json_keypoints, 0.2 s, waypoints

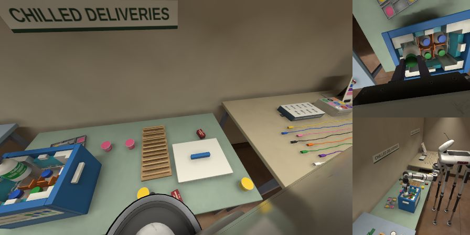R 655 469 287, 0 1 -100, -23 -97 -1, 30. Base. Camera 246 -31 659, 66 -28 -70, -39 -92 0
{"arm": {"points": [654.8, 467.9, 406.6, 660.5, 493.9, 286.9, 648.9, 444.9, 286.3]}, "base": [0.0, 0.0, 0.000]}

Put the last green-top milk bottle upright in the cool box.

{"arm": {"points": [654.2, 467.1, 396.6, 659.1, 488.8, 276.8, 649.5, 448.2, 276.4]}, "base": [0.0, 0.2, 0.000]}
